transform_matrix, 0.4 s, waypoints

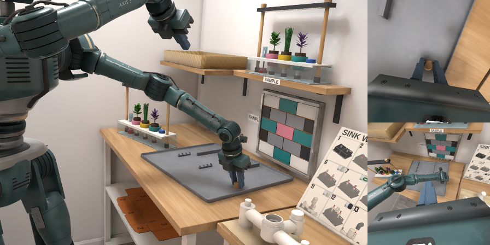R 463 231 498, 15 77 -62, 98 -18 0, 0. L 603 443 23, 15 30 -94, 90 -43 1, 23. Base. Camera 884 -705 517, -39 89 -24, 91 41 5
right matrix: 0.110 0.983 0.146 0.463 0.609 -0.183 0.771 0.231 0.785 0.005 -0.619 0.498; gripper: 0.000
left matrix: 0.400 0.904 0.148 0.603 0.854 -0.427 0.297 0.443 0.331 0.008 -0.943 0.023; gripper: 0.023
base: 0.000 0.000 0.000

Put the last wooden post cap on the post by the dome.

right matrix: 0.110 0.983 0.145 0.463 0.610 -0.182 0.771 0.231 0.784 0.003 -0.620 0.498
left matrix: 0.379 0.915 0.141 0.514 0.863 -0.404 0.303 0.481 0.334 0.006 -0.942 0.127; gripper: 0.000
